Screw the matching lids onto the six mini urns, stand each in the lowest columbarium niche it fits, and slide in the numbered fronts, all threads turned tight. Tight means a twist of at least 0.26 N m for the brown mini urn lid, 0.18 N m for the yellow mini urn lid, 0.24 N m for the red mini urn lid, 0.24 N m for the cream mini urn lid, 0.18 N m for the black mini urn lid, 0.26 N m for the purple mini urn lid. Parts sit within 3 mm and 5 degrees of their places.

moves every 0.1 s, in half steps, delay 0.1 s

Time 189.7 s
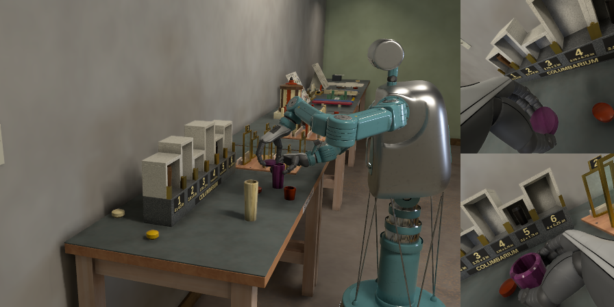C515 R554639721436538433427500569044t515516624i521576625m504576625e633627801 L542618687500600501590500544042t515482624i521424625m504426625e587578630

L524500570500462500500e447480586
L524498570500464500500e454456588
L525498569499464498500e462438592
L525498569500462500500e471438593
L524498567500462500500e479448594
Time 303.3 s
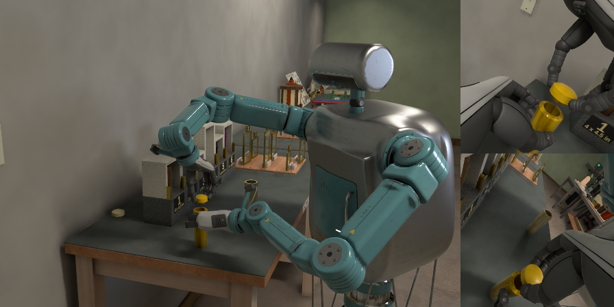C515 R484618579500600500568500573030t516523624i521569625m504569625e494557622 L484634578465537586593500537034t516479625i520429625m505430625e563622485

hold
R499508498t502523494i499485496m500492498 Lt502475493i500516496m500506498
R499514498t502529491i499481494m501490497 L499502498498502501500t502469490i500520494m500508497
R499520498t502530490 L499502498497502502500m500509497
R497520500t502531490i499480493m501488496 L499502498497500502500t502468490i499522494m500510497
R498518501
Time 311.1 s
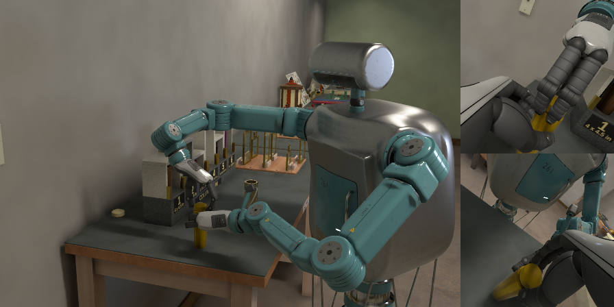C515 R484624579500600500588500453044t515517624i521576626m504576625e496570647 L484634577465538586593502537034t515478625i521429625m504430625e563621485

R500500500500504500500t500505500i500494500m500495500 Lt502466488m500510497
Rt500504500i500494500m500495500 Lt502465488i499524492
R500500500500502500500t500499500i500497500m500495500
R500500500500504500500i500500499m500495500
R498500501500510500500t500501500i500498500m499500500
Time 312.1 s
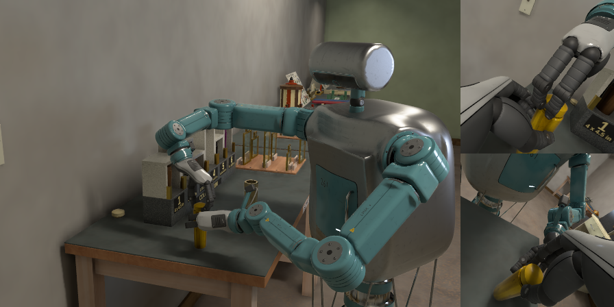C515 R484624579500600500569500428030t514523624i521568626m504568625e499569656 L484634577465538586593502537032t515478625i521430625m504431625e563621485

R498502501500590500500t504528491i499480494m501490497
R498500501500594500500t505530490i499479493e537480558
R500500500498592501500t505533488i499477492m501489496
R500502500498586501500
R500502500500582500500
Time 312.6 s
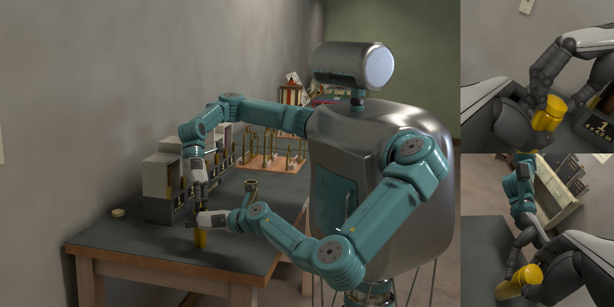C515 R484624579500600500497500400029t514524624i523568625m504568625e507565670 L484634577465538586593502537032t515478625i521430625m504430625e563621485

R500502500502580499500
R500502500499582498500e500516503
R498502501500588500500
R498502501500594500500t507532488m500488495
R497502500500600500500
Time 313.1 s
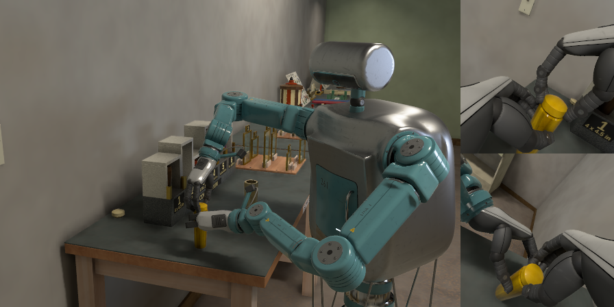C515 R484624579500600500436500423029t513524624i523568625m504568625e507566670 L484634577465538586593502537033t515478625i521430625m504430625e563621485

R500502500500602500500
R500502500502602499500
R500502500502602499500e457488397
R500502500502604499500t507533488i497477492m501488496e464484394
R500502500502604499500e477464394
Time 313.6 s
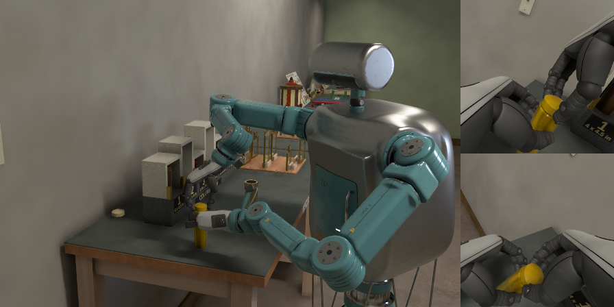C515 R484624579500600499401500512029t514524624i523568625m504568625e496564645 L484634577465538586593502537032t515478625i521430625m504430625e563621484

R502502499503602498500e489444397
R503502500503588498500e500438412
R502502499502572499500e505454434
R500502500500546497500
hold
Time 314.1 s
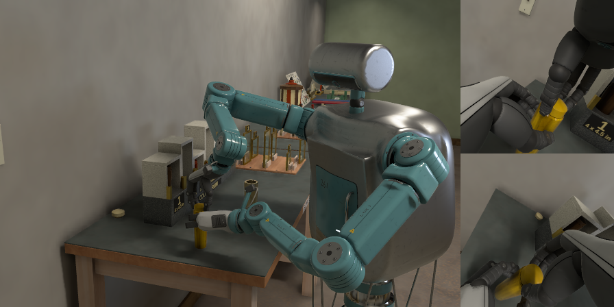C515 R484625579499600500437499578030t514524624i522568625m505569625e495553626 L484634577466538586593502537033t515478625i521430625m504431625e563621484

Rt507533488
R502500499500500500500
hold
hold
Rt503521495i498485496m500493498 Lt501478494i500515496m501506498
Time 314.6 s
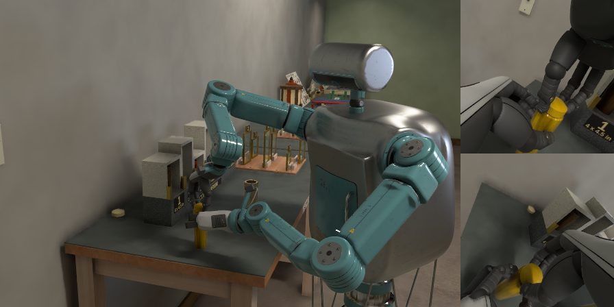C515 R484624579499600500440499580029t516523624i522568625m504568625e495553626 L484634577465538586593502537033t515478625i521430625m504431625e563621484

R499500498499498498500t500504500i500497500m500499500 Lt500496500i500503500m500501500
R499500498499496498500t500499500i500501500m500501500 Lt500501500i500499500m500499500
R499502498500494500500t500499500i500501500m500502500 Lt500501500i500499500m500498500
R500502500500484500500t500498499i500501499m500502499 L500498503t500501500i500498500m500498500
R500500500500472500500t500498500i500502500m500503500e504490515 L502496503t500502500i500498500m500498500
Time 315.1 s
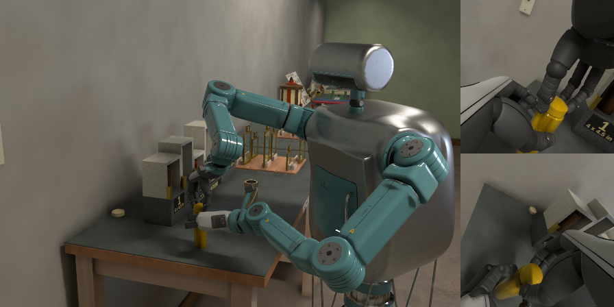C515 R484625579500600500437500577034t516521625i522571626m504570625e495553627 L484635577465538586593502537037t515480625i521427626m504429625e563622484

R500500500500460500500t500493500i500507500m500507500 Lt500506499i500494499m500494500
R500500500500446500500t499495500 L501498502t500504499i500496499
R500502500500428500500t499497500i499504500 Lt500502500i500498500m500497500
R498500501500414500500e513494573 Lt500499500
R500498500500408500500
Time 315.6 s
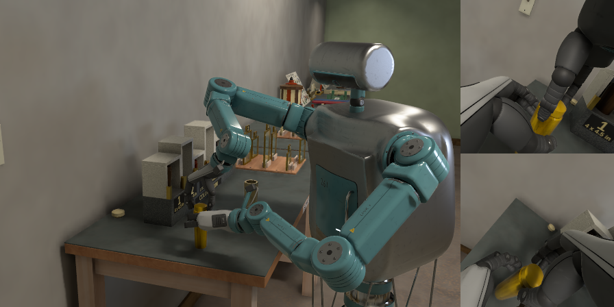C515 R484625579500600500407500538046t515516624i522577626m504577625e497551639 L484634577465538586593502537047t515485624i521423625m504423625e563621485

R500500500500406500500e525504592
R500500500499404498500
R501500502499404498500e538514592
R501500502500404500500
R500500500500406500500e532532568
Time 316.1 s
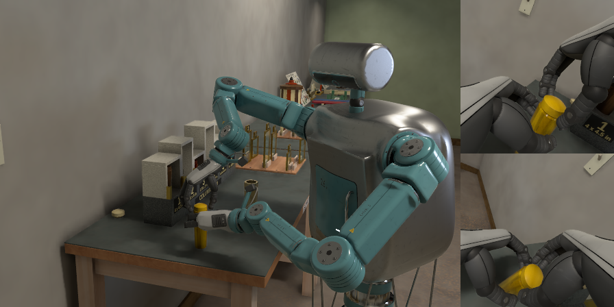C515 R484625579500600500411501454046t515516624i521577626m504577625e505553662 L484634578465538586593502537046t515484624i521423625m504423625e563621485

R498502501499414498500
R498502501499422498500
R500498500498426501500
R499498498500428503500e498516504
R497500500501428502500e490538497
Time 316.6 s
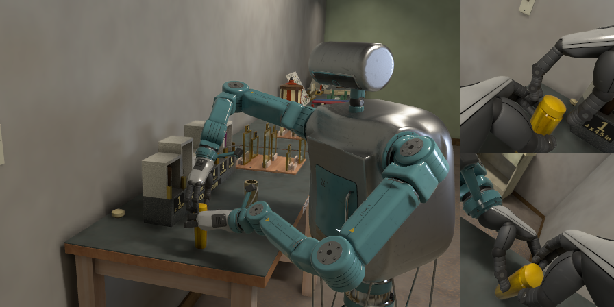C515 R484624579500600500466500406046t515516624i521577626m504577625e508558669 L484634577465538586593502537046t515484624i521423625m504423625e563621485

R498502501500420500500e481552485
R501500502499410498500
R504500499499404498500
R503500498500404500500
R500500497500414500500
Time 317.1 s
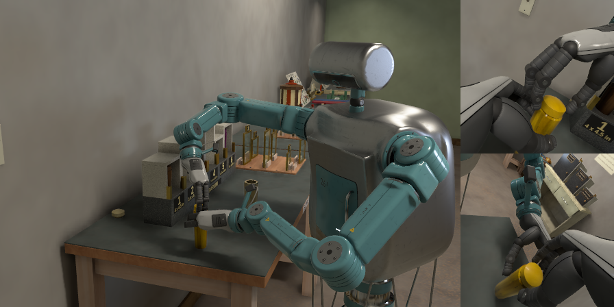C515 R484625579501600500541500409046t515516624i521577626m504577625e501568660 L484634578465538586593502537046t515484624i521423625m504423625e563621485

R500500500498430501500
R500500500500456500500
hold
hold
hold
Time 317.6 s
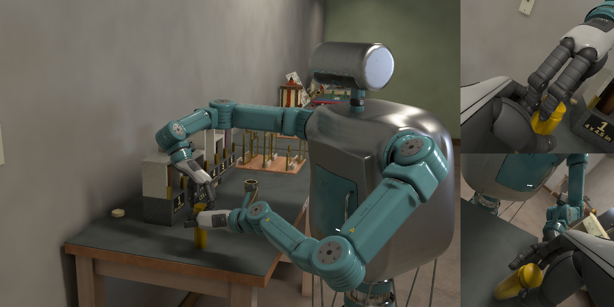C515 R484624579501600500575500434046t515516624i521577626m504577625e498570652 L484634578465538586593502537046t515484624i521423625m504423625e563621485

hold
Rt500503500i500498500m500499500 Lt500499500i500501500
R501500502t500506500i500494500m500495500 Lt500495500i500505500m500504500
R503500500500502500500t500506500i500494500
R502500499498504501500t500505500i500493500m500495500 Lt500495500i500505500m500504500
R500500500t500504500i500493500m500495500 Lt500496500i500505500m500504500
R500500500500502500500t500499500i500498500m500495500 Lt500501500i501500500m500504500
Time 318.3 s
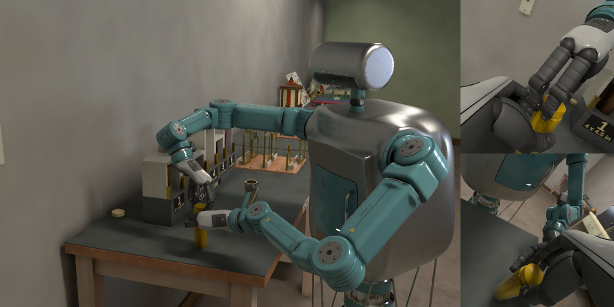C515 R484624579500600500574500433035t515521624i521571626m504571625e498570653 L484634577465538586593502537037t515480624i521428625m504427625e563621485

R500500500500504500500m500495500 Lt500499500i500501500m500499500
R500500500500510500500t500502500i500496499m500500499 Lt501486497i500509498m500503499
R500500500500520500500t501516497i499488497m500497499e507490515 Lt502473493i499518496m500507498
R498500501500532500500t502528492i499481494m500494497 Lt503465488i499523493m500511497
R500500500500546500500t503532490i499479493m500491497 Li499523492
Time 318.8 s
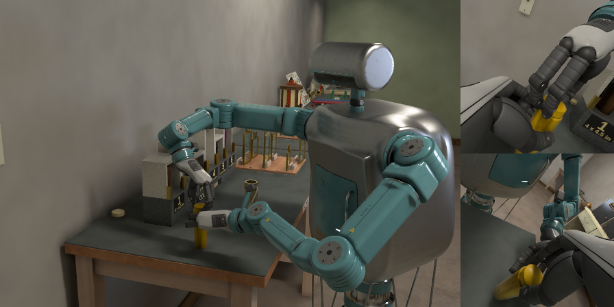C515 R484624579500600500566500425031t515522624i521568626m504568625e499568657 L484634578465538586593502537033t515477624i522429626m504429625e563621485

R500500500500556500500t504531490i499478493 Lt503466488i499525492m501512496
R498500501500574500500t505531489i499477492m501490496 Lt504467488
R498500501500588500500t505532489e533480550
R498502501500588500500t506534488i498476491m500489496
R500500500500582500500t506534487m500487495
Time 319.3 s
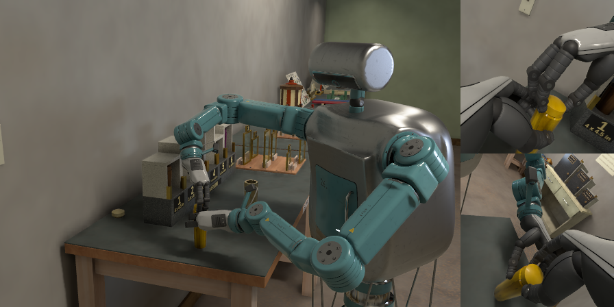C515 R484625579500600500509500400029t513524624i523568626m505569625e506565668 L484634578465538586593502537032t515477624i522429626m505429625e563621485

R500502500500580500500t507534487i497475491m500488496 L502500499
R500502500500580500500
R498502501500582500500
R498502501500586500500
R497502500499592498500
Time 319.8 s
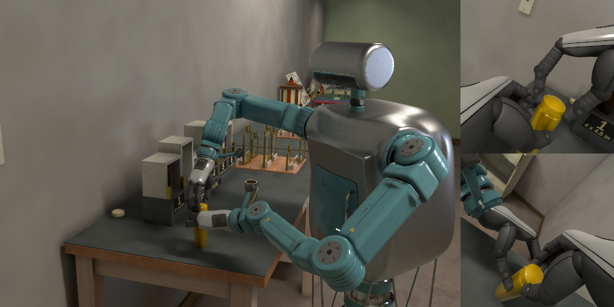C515 R484625579500600500441500419029t515524624i520568626m504568625e507563669 L484634578466538586593502537032t515477624i522429626m505429625e563621485

R498502501499598498500
R498500501500600500500e457488424
R500500500502600499500
R500502500502600499500e459490400
R500502500502600499500
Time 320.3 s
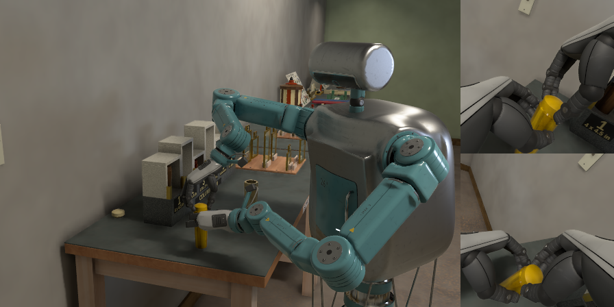C515 R484625579500600499400500494030t514524624i520568626m504568625e497561649 L484634578466538586593501537032t516477624i522429626m505429625e563621484

R501500502502598499500e477490407
R501502502500586497500e489472420
R503502500500568500500t512535487i500477491e499456436 Lt505466488
R503502500500542500500e502464460
Rt516535487m500486495
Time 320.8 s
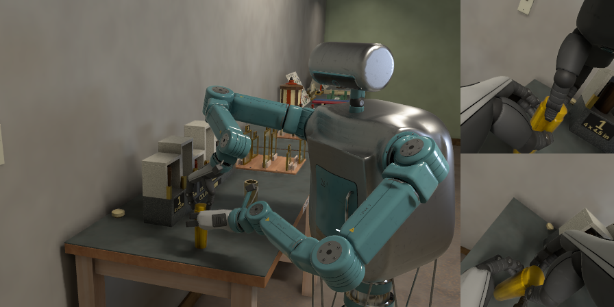C515 R484625579498600500421499561029t507524623i523566625m504569625e495555631 L485634578466538586593502536033t514477624i523429626m505429625e563621484

Lt507466488i497525491
Rt518535487
hold
Rt511520495i497487496m501493498 Lt508471490i499521493m500509497
Rt501502500i500499500m500499500 Lt507474493i499519495m500508498
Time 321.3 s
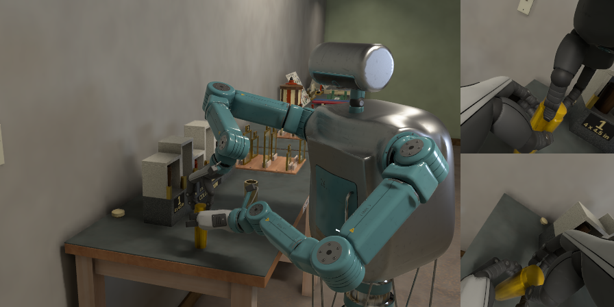C515 R484625579498600500423499564028t507524624i524566625m503569625e495554630 L484634578466538586593502536033t514477624i521429626m505429625e563621484

Rt500499500i500501500m500501500 Lt507477494i499517495m500507498
R500502500t500499500i500501500m500501500 Lt506479495i499516496m500506499
R500494500t500498500i499501500m500502500 Lt505480495i499515496m500504499
R500480500t500498500i500501500m500503500 Lt503480495i499514496
R500460503499498498500t503493500i499507499m500508500e513460507 Lt502481495i499513496m500503499e502502503
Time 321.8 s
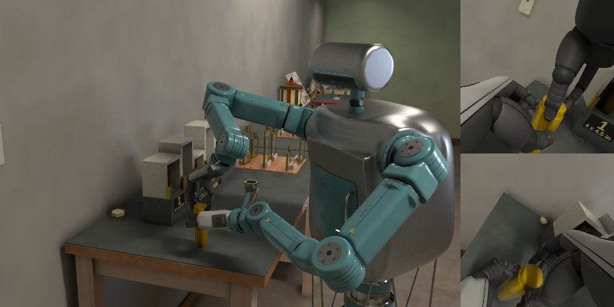C515 R484623579499600500423499564034t507521624i524569626m503572625e495554631 L484634577465538586593502537033t518478624i521430626m504431625e563621484

R496444505498494497500t506492500i499512499m500510500e519446518 Lt501482496i499513497
R494440512498486497500t506494501i497510500m501506500e519458538 L500496500
R489454521496476495500t505498500i498504500e516482561 L500488500i500513497m500502499
R486468528494468495500t503500500i498500500e519492571 L502476496
R487470530494462495500 L506460485
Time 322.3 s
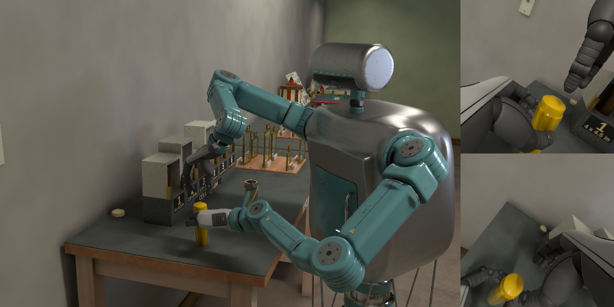C515 R482610583503600497414504551051t514514624i522580625m504580625e500545642 L484632577465538586593502537033t518478624i521429626m504430624e562620484

R493470528495460496500 L511448471t501483496e495468464
R494470525499460498500 L515440461t500483496m500503500e496460452
R497470522500462500500 L518436454e501456449
R503468520501462502500e524516557 L519434453e505456448
R507466520500460503500e524516555 L519434453e507454450
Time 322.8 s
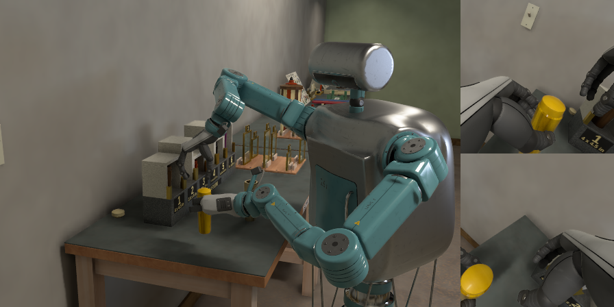C515 R481602589505600497402506517050t515514624i521580625m504580625e506547660 L488616567465538585593502537033t516478624i521429626m504430625e563611472

R509468518502460503500 L516434452e508452451
R511466517504462505500 L516434452e512450453
R512464516504462505500 L519432453e516448455
R511464517502462503500 L519436455e518450458
R509468518502462503500 L515444461e518454464
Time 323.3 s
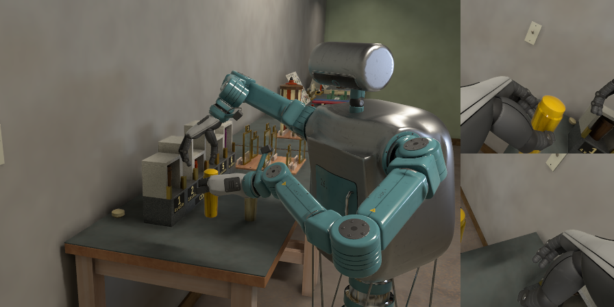C515 R483593594502600500402502482050t515514624i521580625m504580625e513549672 L494599555465538586593502537033t516478624i521429626m504430625e566598460

R508472517501468502500 L510458470
R504480512501478502500 L507470480
R502488506500488500500 L503484488
R501496502500494500500 L501494494
hold
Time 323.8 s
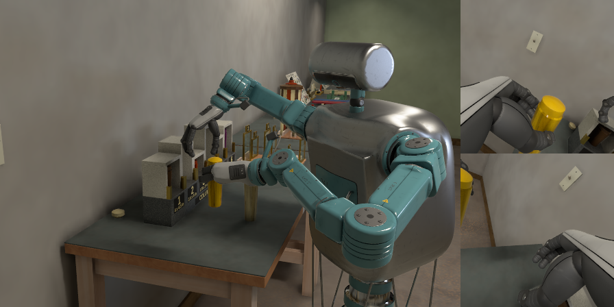C515 R484588597501600501407501464050t515514624i521580625m504580625e517552677 L495592550465538586593502537033t516478624i521429626m504430625e569592456

R498500501
hold
hold
B498496498
B493489494
B488482490
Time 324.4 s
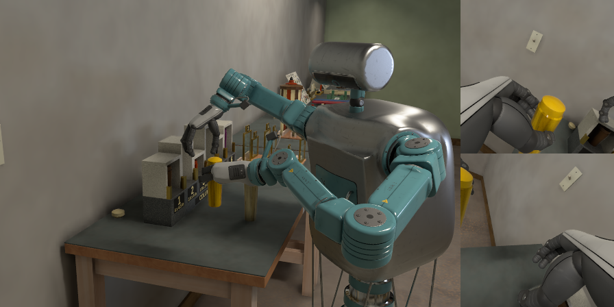C515 R484588598501600501407501464050t515514624i521580625m504580625e517552678 L495592551466538586593502537033t516478624i521429626m504430625e569592456

L502498506 B483474486
B479467481
B475461478
Lt500484497 B471455475
B468451473
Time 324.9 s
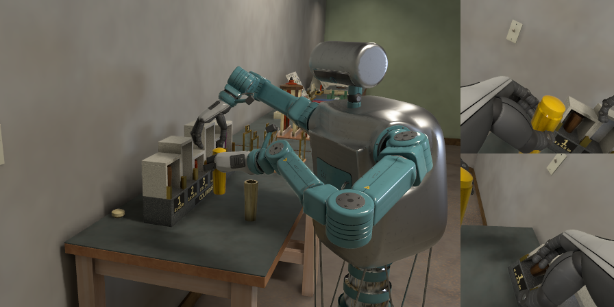C515 R491588631501600501404501472050t515514624i521580625m504580625e531552709 L499592584472538588596502529034t516478624i521429626m504430625e564592484

B466448470
B464445469
B463444468
B462444468
B463444468
